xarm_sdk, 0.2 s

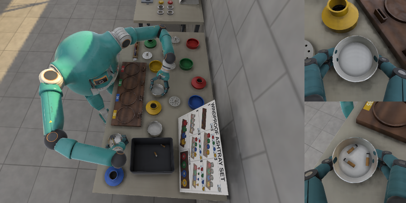R 488 -179 30, -59 17 -79, 28 96 0, 82, tips 0 -51 145, 12 48 147, -12 48 147. L 390 251 23, 16 -59 -79, -97 -25 -1, 82, tips 0 51 145, 12 -48 146, -12 -48 147. Base. Camera 823 -181 992, -36 31 -88, 68 74 -1
right.set_servo_cartesian([487.9, -178.9, 29.6, 179.7, -37.6, 164.1])
right.set_gripper_position(551)
right.move_thumb(0.0, -50.9, 145.5)
right.move_index(11.5, 48.2, 146.8)
right.move_middle(-11.5, 47.8, 146.8)
left.set_servo_cartesian([390.1, 251.0, 23.0, -179.5, -37.5, -76.0])
left.set_gripper_position(555)
left.move_thumb(0.0, 51.4, 145.4)
left.move_index(11.5, -48.1, 146.2)
left.move_middle(-11.5, -47.8, 146.5)
base.move(0.0, 0.0, 0.0)

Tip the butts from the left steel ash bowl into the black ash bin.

right.set_servo_cartesian([504.4, -188.5, 60.6, 179.7, -37.6, 157.6])
right.set_gripper_position(453)
right.move_thumb(0.0, -14.3, 139.1)
right.move_index(11.5, 18.7, 142.8)
right.move_middle(-11.5, 18.3, 142.9)
left.set_servo_cartesian([390.0, 251.0, 22.0, -179.9, -37.4, -75.7])
left.set_gripper_position(570)
left.move_thumb(0.0, 53.4, 145.4)
left.move_index(11.5, -50.1, 146.2)
left.move_middle(-11.5, -49.8, 146.5)
base.move(-0.2, 0.1, 0.0)
